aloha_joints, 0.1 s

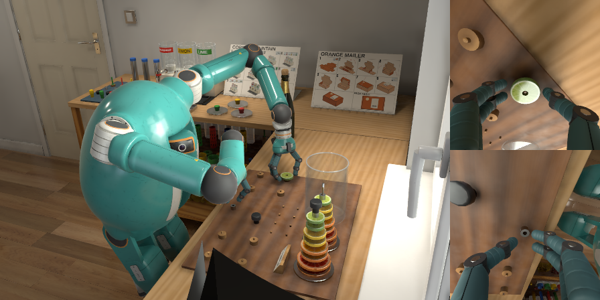R joints 88 27 -80 118 -102 78 95, 265 60 58, -9 15 -98, -97 -24 6, 22, tips 0 -20 145, 12 19 146, -12 19 146. L joints 88 87 -100 122 82 -49 -81, 392 298 36, 11 -13 -99, 73 68 -1, 58, tips 0 38 146, 12 -37 147, -12 -37 147. Torso joints 467. Base. Camera 743 -1146 880, -34 83 -44, 93 35 -6
[1.538, 1.512, -1.752, 2.128, 1.429, -0.863, -1.415, 0.46, 0.000, 0.038, 0.146, 0.012, -0.037, 0.147, -0.012, -0.037, 0.147, 1.529, 0.473, -1.391, 2.066, -1.781, 1.354, 1.667, 0.17, 0.000, -0.020, 0.145, 0.012, 0.019, 0.146, -0.012, 0.019, 0.146, 0.467, 0.000, 0.000, 0.000]

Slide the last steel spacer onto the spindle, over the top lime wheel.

[1.538, 1.513, -1.751, 2.129, 1.428, -0.864, -1.414, 0.42, 0.000, 0.033, 0.146, 0.012, -0.032, 0.147, -0.012, -0.032, 0.147, 1.529, 0.473, -1.391, 2.066, -1.781, 1.354, 1.667, 0.17, 0.000, -0.021, 0.145, 0.012, 0.019, 0.146, -0.012, 0.019, 0.146, 0.467, 0.000, 0.000, 0.000]
